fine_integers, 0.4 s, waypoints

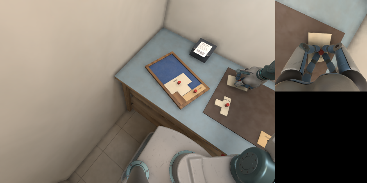R 680 -68 36, 32 11 -94, 86 -45 24, 18, tips 0 -18 158, 19 0 158, 0 18 158, -19 0 157. Base. Camera -10 199 727, 35 25 -90, 58 -81 0
68016,-6832,3584,25598,16009,5205,1766,0,-1838,15750,1948,0,15758,0,1829,15802,-1922,0,15746,0,0,0

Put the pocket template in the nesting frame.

68010,-6838,3554,25598,16011,5205,0,0,-94,14933,-589,0,14446,0,-878,14388,646,0,14433,9,1,4
